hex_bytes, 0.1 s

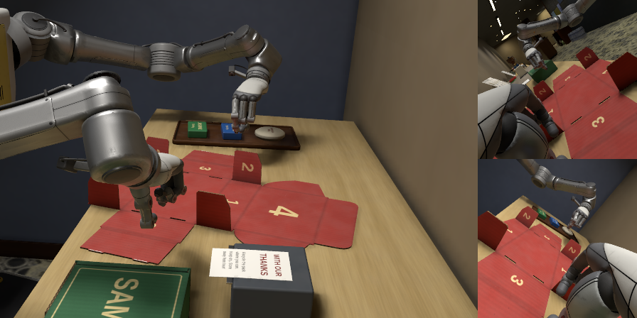R -112 391 781, 8 96 27, 27 -28 92, 15, tips 16 29 123, 18 73 124, 7 47 80, -11 44 71. L 24 391 1253, -7 96 -27, 27 28 92, 15, tips 16 -29 122, 18 -73 124, 7 -47 80, -11 -43 72. Base. Camera 473, 2 35 94, 100 -6 0

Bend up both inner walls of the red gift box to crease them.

8C079189B836803803DC28008008008008008008008008008008008008C18708977C18057FEDCB800800800800800800800800800800800800800800800
